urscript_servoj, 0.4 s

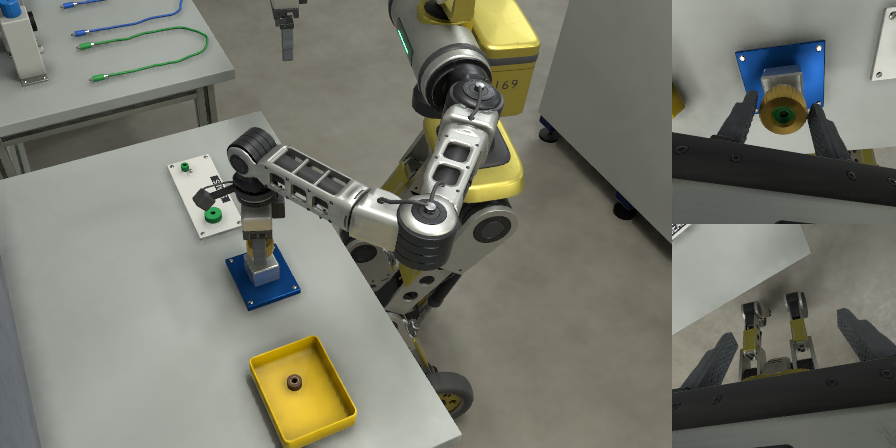R joints 96 33 -62 118 -69 115 -90, 323 -111 233, 0 0 -100, 0 -100 0, 110. L joints 95 64 -92 108 -87 92 -141, 418 294 92, 0 0 -100, -9 -100 0, 56. Torso joints 383. Base. Camera 456 1141 1054, -13 -67 -73, -99 17 2
servoj([1.6801, 0.5804, -1.0813, 2.0556, -1.2073, 1.9999, -1.5623]) # right
rq_move(0) # right
servoj([1.6577, 1.1137, -1.5988, 1.8887, -1.5220, 1.6088, -2.4531]) # left
rq_move(126) # left
set_torso([0.383])
set_base([0.000, 0.000, 0.0000])

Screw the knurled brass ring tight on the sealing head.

servoj([1.6760, 0.5816, -1.0837, 2.0592, -1.2118, 1.9969, -1.5626]) # right
servoj([1.6480, 1.1184, -1.5939, 1.8918, -1.5265, 1.6014, -1.5728]) # left
set_torso([0.385])
set_base([0.000, 0.000, -0.0001])
